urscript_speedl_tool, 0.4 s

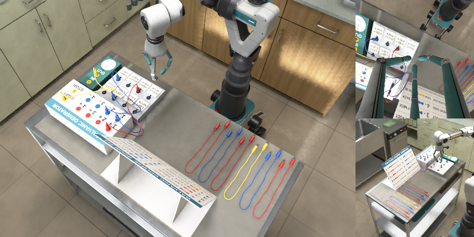R -75 946 836, -2 100 9, 75 8 -66, 23, tips 0 -18 200, 15 9 200, -16 9 200. Base. Camera 1157, 1 84 55, 100 -1 0

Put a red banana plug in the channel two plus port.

speedl(in_tool([0.044, 0.231, -0.013, -0.03, 0.13, -0.40]), a=5)
rq_move(222)
set_thumb([0.000, 0.000, 0.000])
set_index([0.000, 0.000, 0.000])
set_middle([0.000, 0.000, 0.000])
set_base([0.000, 0.000, 0.000])
